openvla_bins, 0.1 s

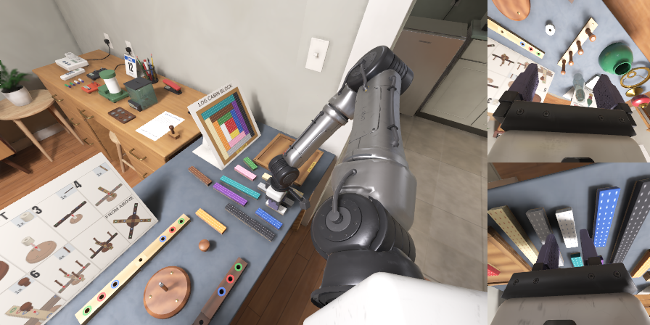R 121 140 774, 0 68 73, -59 59 -55, 37. L -322 300 235, 0 68 73, -19 72 -67, 94. Base. Head -79 47. Camera 711, 0 -68 -73

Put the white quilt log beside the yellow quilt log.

128 128 128 128 127 127 101 128 128 128 128 128 128 255 128 128 128 128 128
